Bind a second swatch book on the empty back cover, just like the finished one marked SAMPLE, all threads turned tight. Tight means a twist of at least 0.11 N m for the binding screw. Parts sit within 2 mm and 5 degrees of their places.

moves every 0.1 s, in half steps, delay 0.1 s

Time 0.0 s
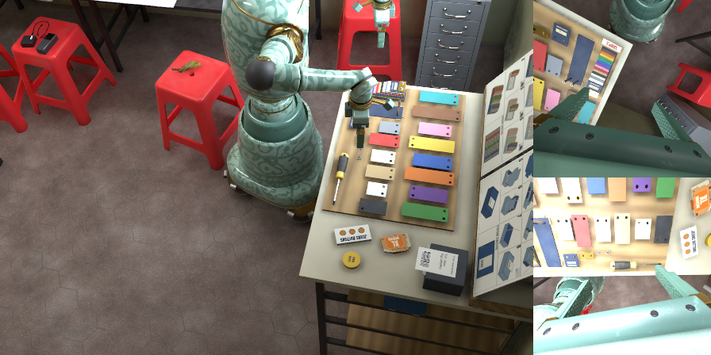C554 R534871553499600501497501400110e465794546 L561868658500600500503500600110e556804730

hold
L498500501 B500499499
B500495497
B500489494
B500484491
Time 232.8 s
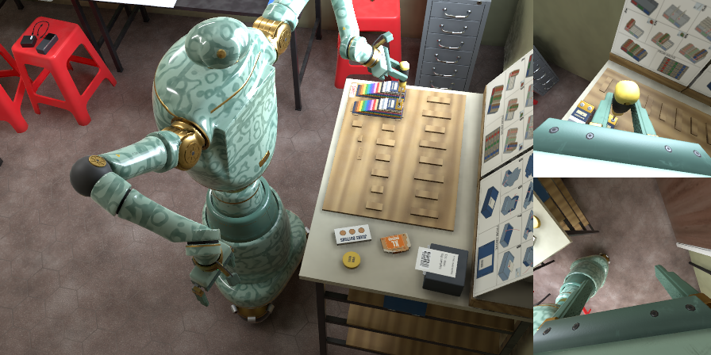C554 R433846416499600501448501414110e374763446 L577868609579562502502500400033e514795665

L500504500
L498504501
L498504501
L500504500
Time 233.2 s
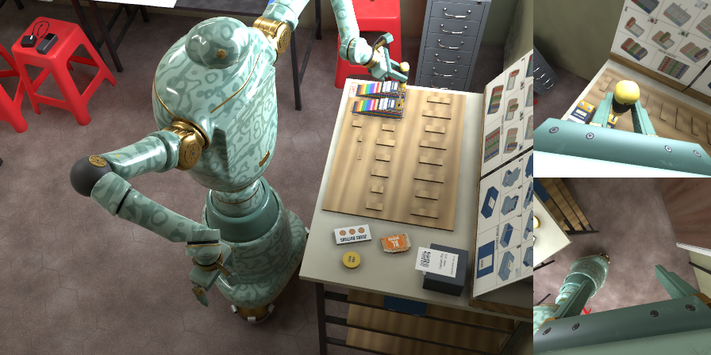C554 R433846416499600501448501414110e374763446 L577869609579561502502500400033e514796665

L500500500
hold
hold
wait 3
L500502500500512500500
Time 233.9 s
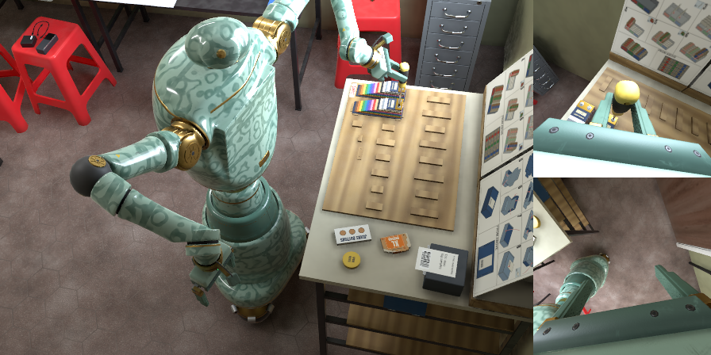C554 R433846416499600501448501414110e374763446 L577869609579562502502500400033e514796665

L500504500499524498500
L500506500500530500500
L500506500501530502500
L500506500501526502500
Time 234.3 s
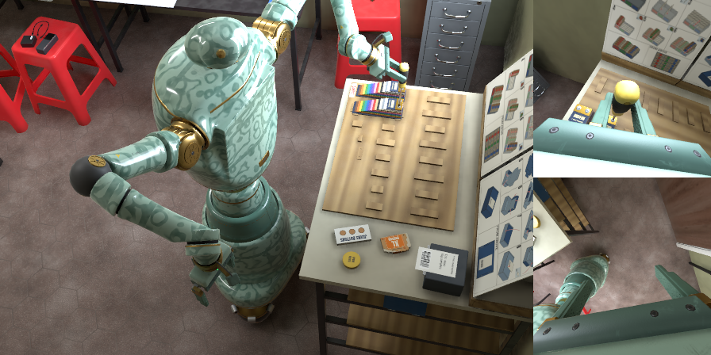C554 R433846416500600501448501414110e374763446 L577869609578561487484500401033e512787665

L500506500501522502500
L500506500501520502500
L500506500501518502500
L500506500501518502500
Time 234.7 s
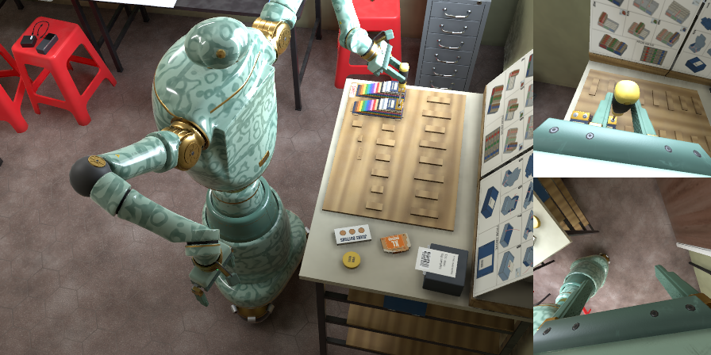C554 R433846416500600501448501414110e374763446 L577869609576561476470500405033e510784665

L500506500501520502500
L500506500501520502500
L500506500501520502500
L500506500500520500500
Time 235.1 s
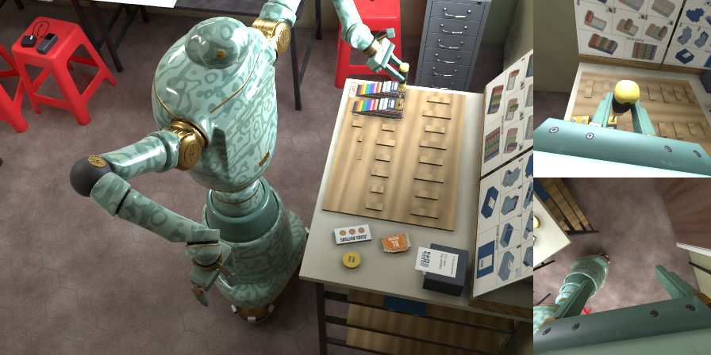C554 R433846416500600501448501414110e374763446 L577869608571561465456500410033e507783666

L500506500501518502500
L500506500501514502500
L500506500500510500500
L500506500502508499500
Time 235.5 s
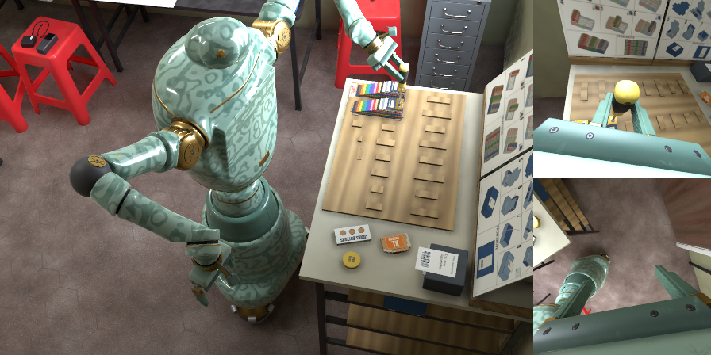C554 R433846416500600501448501414110e374763446 L577869608567561457447500415033e504784668

L500500500500498500500
hold
L502500499
hold
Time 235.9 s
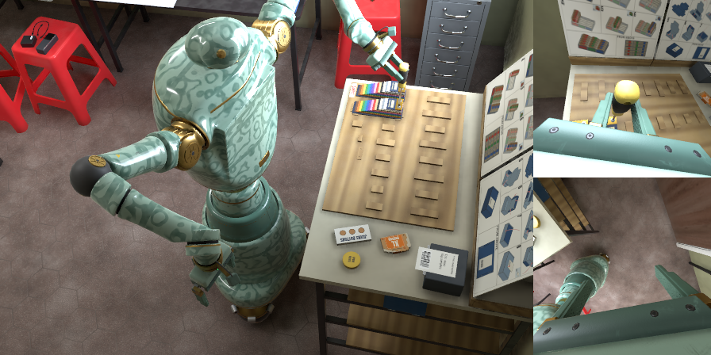C554 R433846416499600501448501414110e373763446 L577869609568561458448499415033e505784667

hold
L502500499500486500500
L500500500500472500500
L500498500502476499500
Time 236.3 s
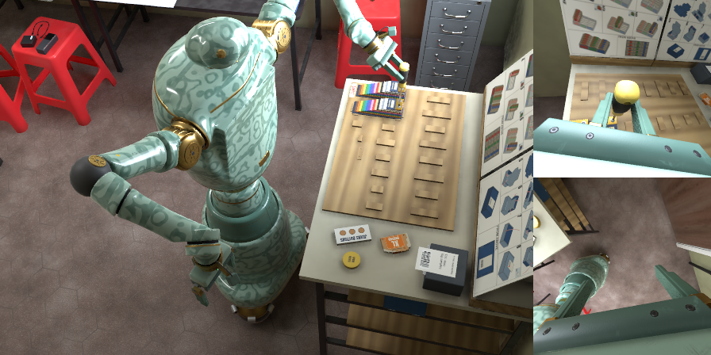C554 R433846416499600501448501414110e373763446 L577869609570561463454499411033e507783666

L500496500500484500500
L501492502500492500500
L501486502500496500500
L503482505500494500500
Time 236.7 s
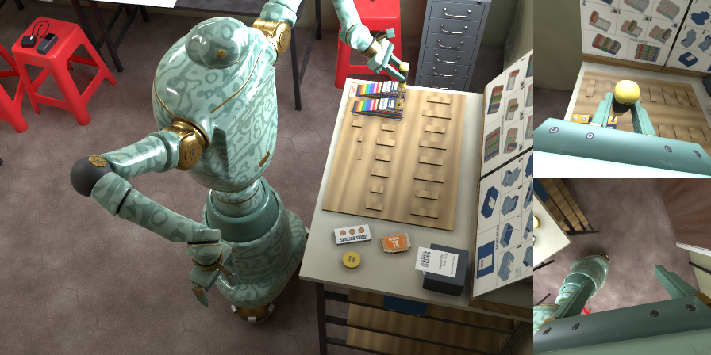C554 R433846416499600501448501414110e374763446 L577868609574561471464500407033e508781664

L506482511500490500500
L511486521501478502500
L513494529503468501500
L511500526502472499500
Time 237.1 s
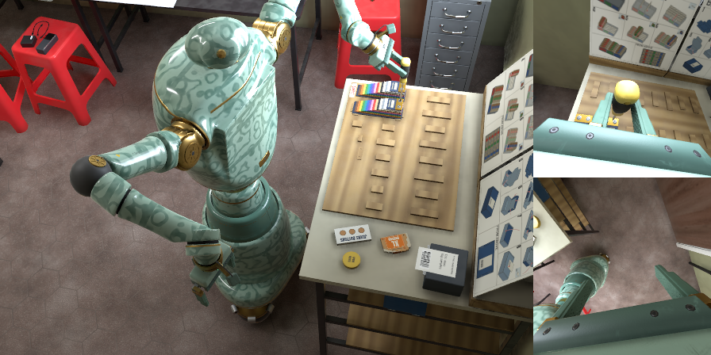C554 R433846416499600501448501414110e374763446 L579865612576562481476500403033e509778662

L506502515500482500500
L502504508500490500500
L500504504500494500500
hold
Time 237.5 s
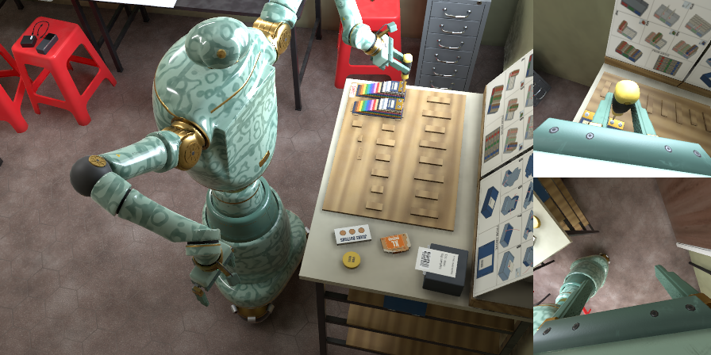C554 R433846416499600501448501414110e374763446 L580866615578562490487500401033e510780662

hold
hold
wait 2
L497500499499506498500
L493502499499514498500
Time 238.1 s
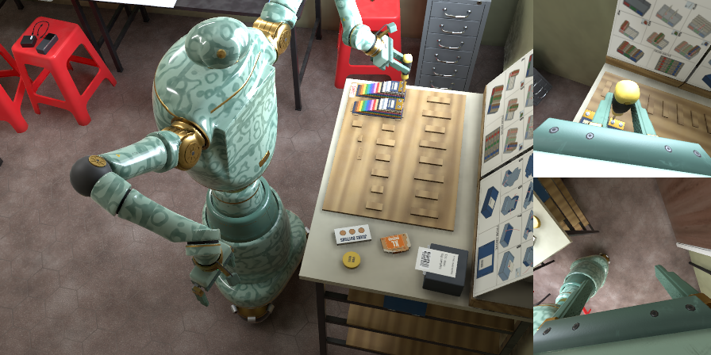C554 R433846416499600501448501414110e373763446 L581866615578561491488500401033e510780662

L491502500499518498500
L494504501500512500500
L498506501500504500500
L500508500
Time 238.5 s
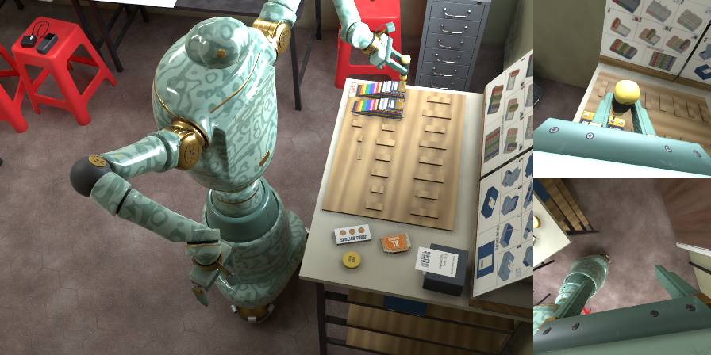C554 R433846416499600501448501414110e373763446 L579868615577561483479500402033e508780664

L500508500
L498506501
L498504501
L500504500
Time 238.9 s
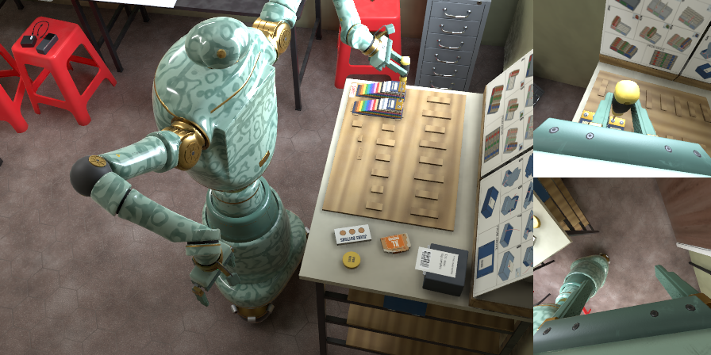C554 R433846416499600501448501414110e374763446 L579869615578561483479500402033e509781664

L500504500
L500504500
L500500500
hold
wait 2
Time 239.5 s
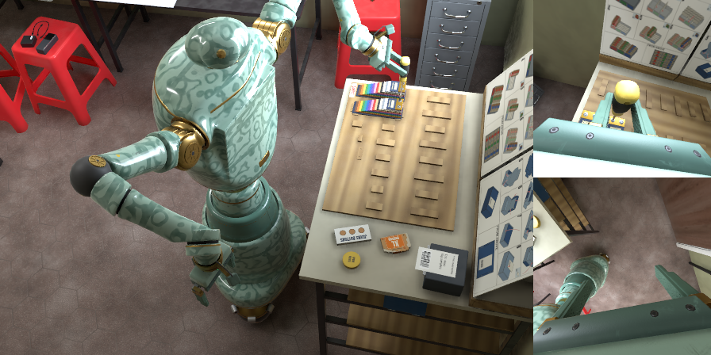C554 R433846416499600501448501414110e374763446 L579869615578561483479500402033e509781664

hold
hold
L502502499500514500500
L502504499500526500500
L500506500500528500500
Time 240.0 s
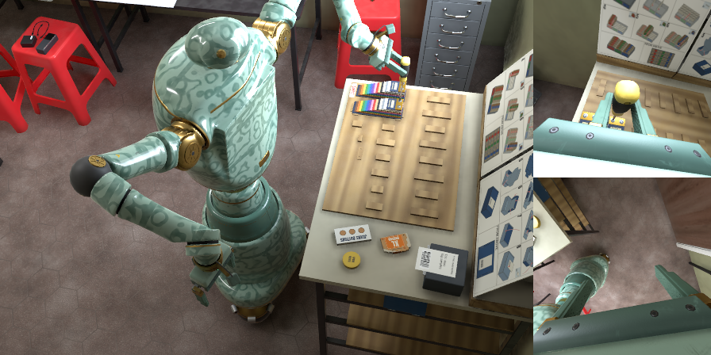C554 R433846416499600501448501414110e374763446 L579869615576561478472500404033e508781664

L500506500500528500500
L500506500500526500500
L500506500500522500500
L500506500500520500500
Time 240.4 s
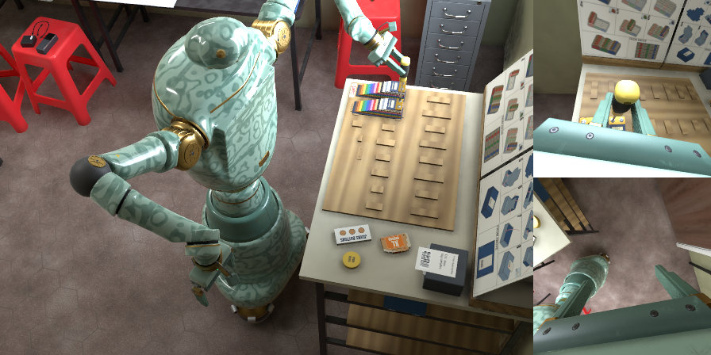C554 R433846416500600501448501414110e373763446 L579869615570561462452500412033e503783668

L500506500500520500500
L500504500500520500500
L500506500500518500500
L500504500502518499500
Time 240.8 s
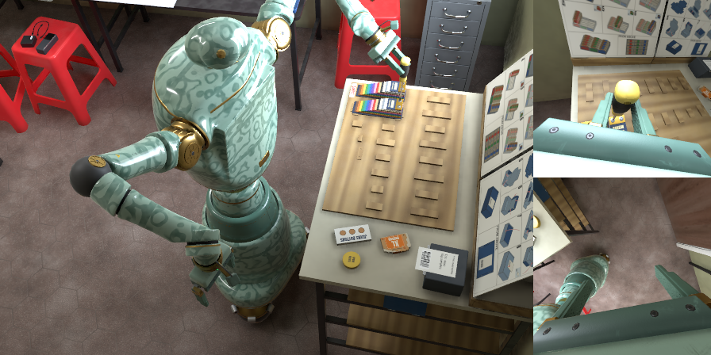C554 R433846416500600501448501414110e373763446 L579870615563561452440499420033e498789672

L500506500502520499500
L501506502502520499500
L500506500502520499500
L500506500502520499500
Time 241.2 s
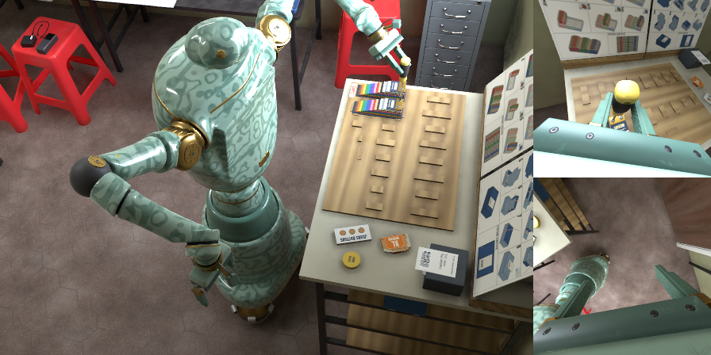C554 R433846416500600501448501414110e373763446 L579870615556561444430500429033e493799676

L500506500502520499500
L500506500502520499500
L501500502500496500500
hold
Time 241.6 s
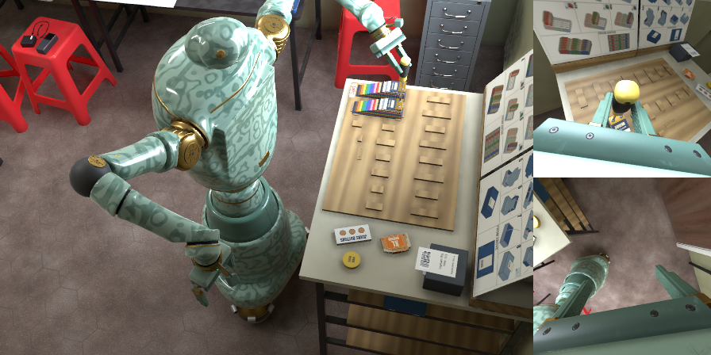C554 R433846416500600501448501414110e374763446 L579870615554560441427499432033e492802677

hold
hold
hold
hold
Le511484494
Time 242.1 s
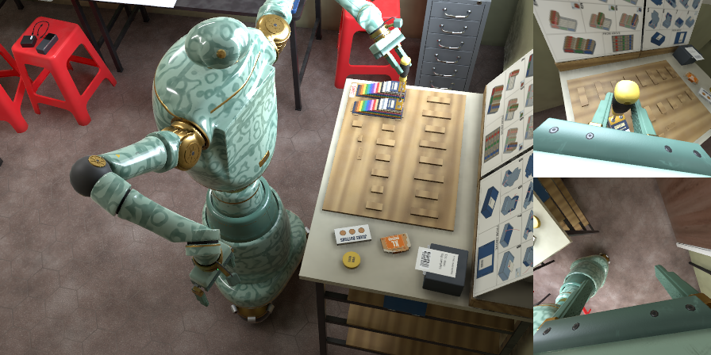C554 R433846416499600501448501414110e374763446 L579869615554561442427499431033e493802677

Le516472492
Le518474491
Le517472489
hold
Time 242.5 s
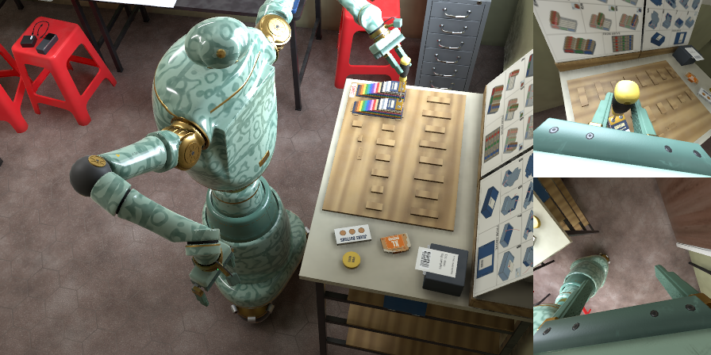C554 R433846416499600501448501414110e374763446 L579869615554560442427499431033e496796675

Le513480491
Le515476490
Le515478490
Le514478488
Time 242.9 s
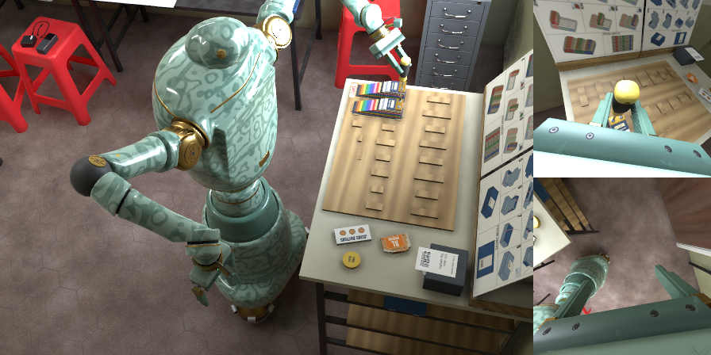C554 R433846416499600501448501414110e374763446 L579869615555560442428499431033e497793673

Le514478488
Le514478488
Le518476486
Le518476483
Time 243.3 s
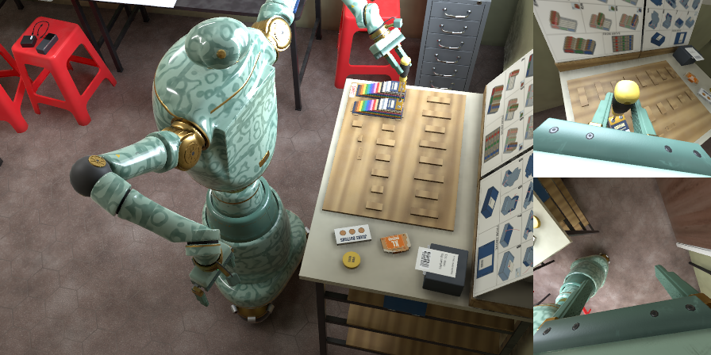C554 R433846416499600501448501414110e374763446 L579869615554560442427499431033e501788671

L500500500502498499500e513480486
L499500503502488499500e491502505
L500500504502480499500
L499500503503478501500
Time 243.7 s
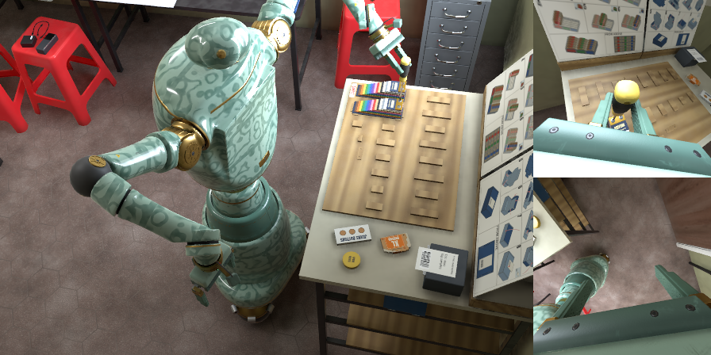C554 R433846416499600501448501414110e373763446 L579869615558560445432499427033e499788672

L498500501502482499500
L500496500500488500500
L500490500
L498482496
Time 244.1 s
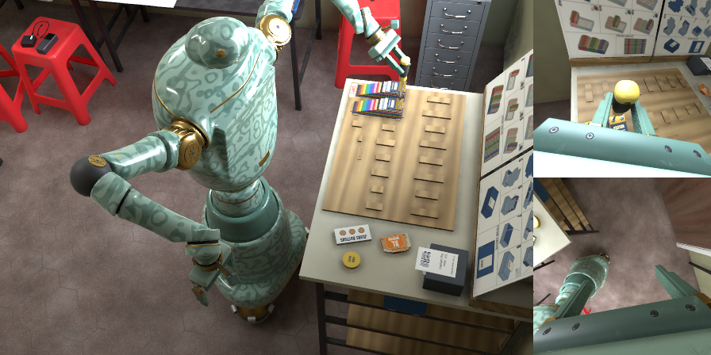C554 R433846416499600501448501414110e373763446 L579869616564561453441499419033e493797676

L494472489e499474494
L491466482495496507500e501466493
L492466472482484521500e512456484
L496474466473474535500e526450477
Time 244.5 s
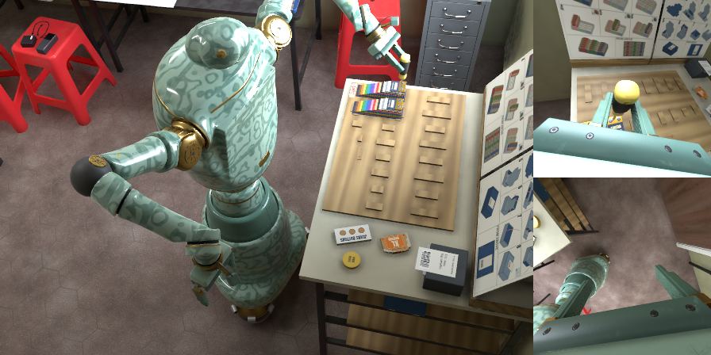C554 R433846416499600501448501414110e374763446 L578863613563562453444494418033e494789674

L498494467469470544500e538460473
L497512470468468546500e540474474
L492526472469466548500e538498482
L485536472472464549500e533514489
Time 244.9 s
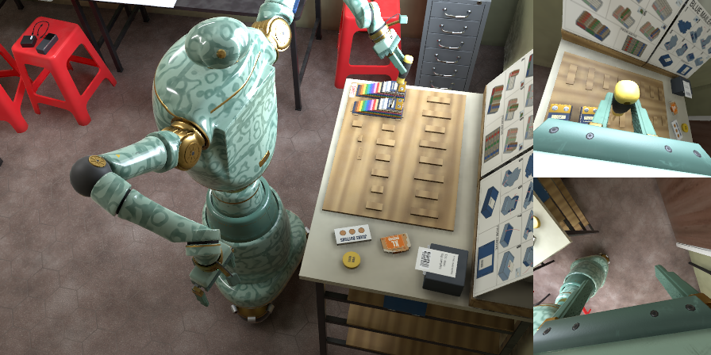C554 R433846416499600501448501414110e374763446 L577863606552570451472460413033e502784669

L477544469473464551500e532524492
L468552465475462552500e534528491
L461556464478462552500e535528488
L450560461481462553500e533532489
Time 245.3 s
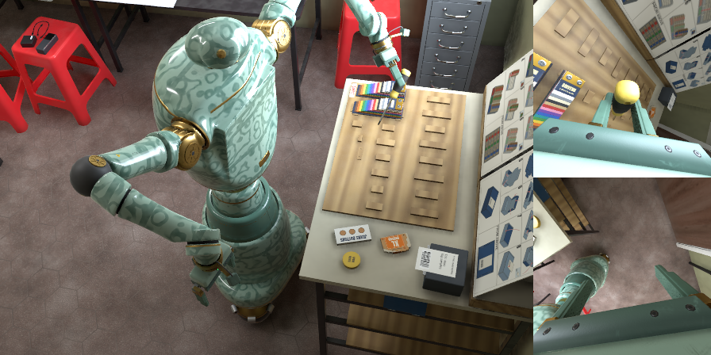C554 R433846416499600501448501414110e374763446 L572874598538577449516440422033e509790667

L441564457483462552500
L433564452485460553500
L425562449487460552500
L419560446491462550500
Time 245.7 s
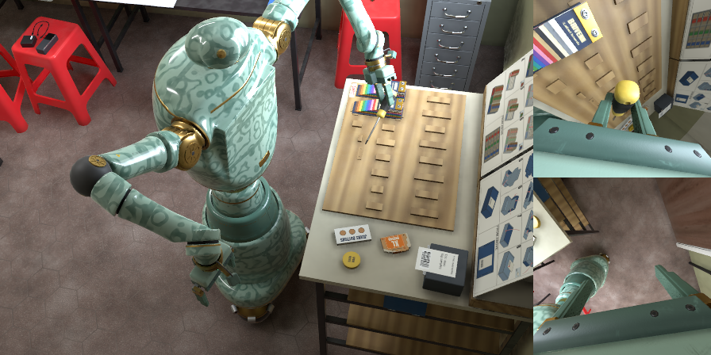C554 R433846416499600501448501414110e374763446 L559888589521582447560446441033e515801666

L415556443492464549500
L416552441494466548500
L415548439498468547500
L418544435500474543500
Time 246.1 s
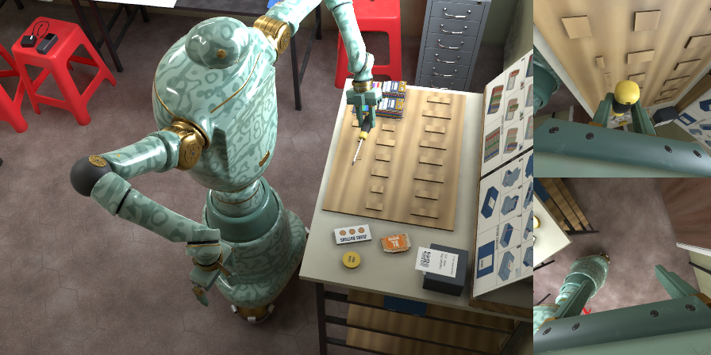C554 R433846416499600501448501414110e374763446 L541901576504584446589471463033e515823665

L424544430500480538500
L435548428499488532500
L449548434498496522500
L466542450499500512500
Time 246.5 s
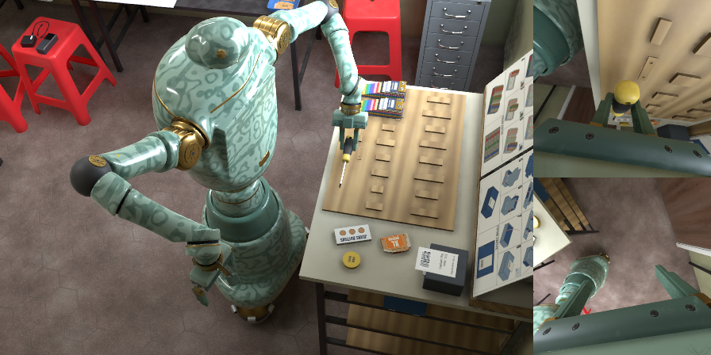C554 R433846416499600501448501414110e374763446 L525911560489583445597497475033e513846656

L482534471
L492522489
L496512497
L498508501
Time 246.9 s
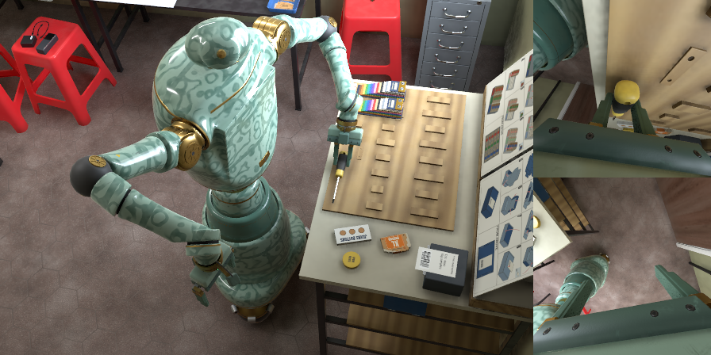C554 R433846416499600501448501414110e374763446 L522918555486583445597500475033e512853652

L500506500
L500504500
L500502500
L500504500
